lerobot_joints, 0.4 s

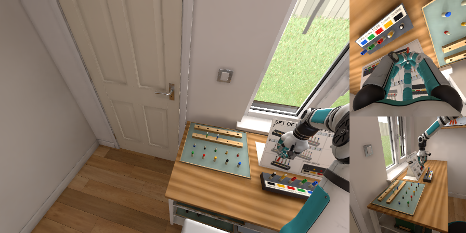R joints 21 29 97 0 54 -30, 580 -196 193, 0 0 -100, 99 15 0, 3, tips 0 -8 146, 8 -3 148, 6 8 148, -6 8 147, -9 -3 148. Torso joints 693. Base. Camera 22 209 845, 70 21 -68, 28 -96 0
{"j1.pos": 20.9, "j2.pos": 28.7, "j3.pos": 97.2, "j4.pos": 0.4, "j5.pos": 54.0, "j6.pos": -29.7, "grip.pos": 2, "thumb_x.pos": 0.0, "thumb_y.pos": -8.5, "thumb_z.pos": 146.4, "index_x.pos": 8.5, "index_y.pos": -2.7, "index_z.pos": 147.7, "middle_x.pos": 5.8, "middle_y.pos": 8.2, "middle_z.pos": 147.5, "ring_x.pos": -6.2, "ring_y.pos": 8.3, "ring_z.pos": 146.9, "little_x.pos": -8.9, "little_y.pos": -2.8, "little_z.pos": 147.8, "t1.pos": 692.7, "forward.pos": 0.0, "left.pos": 0.0, "turn_left.pos": 0.0}

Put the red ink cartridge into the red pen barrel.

{"j1.pos": 29.7, "j2.pos": 27.3, "j3.pos": 99.2, "j4.pos": 0.0, "j5.pos": 53.5, "j6.pos": -38.2, "grip.pos": 0, "thumb_x.pos": 0.0, "thumb_y.pos": -3.4, "thumb_z.pos": 144.1, "index_x.pos": -1.7, "index_y.pos": 1.0, "index_z.pos": 141.8, "middle_x.pos": -0.8, "middle_y.pos": -0.5, "middle_z.pos": 141.4, "ring_x.pos": -0.5, "ring_y.pos": 0.9, "ring_z.pos": 142.0, "little_x.pos": 1.4, "little_y.pos": 0.9, "little_z.pos": 141.8, "t1.pos": 692.7, "forward.pos": 0.1, "left.pos": 0.0, "turn_left.pos": 0.0}
